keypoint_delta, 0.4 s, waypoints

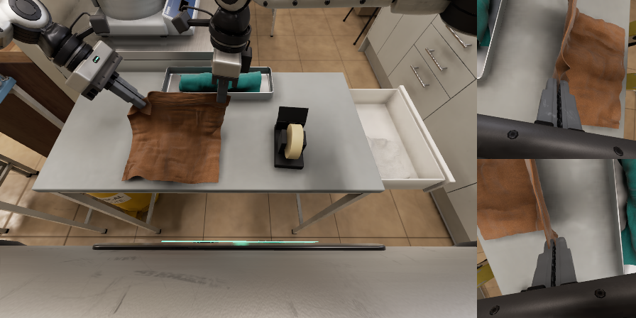R -38 332 339, -17 98 -4, 1 4 100, 2. L -231 348 337, 58 81 -10, -4 -9 -99, 2. Base. Head 0 62. Camera 1248, 0 88 47, 100 0 0

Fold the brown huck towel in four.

R496501460498501529498497520 L498498482491505496495503487 E501500
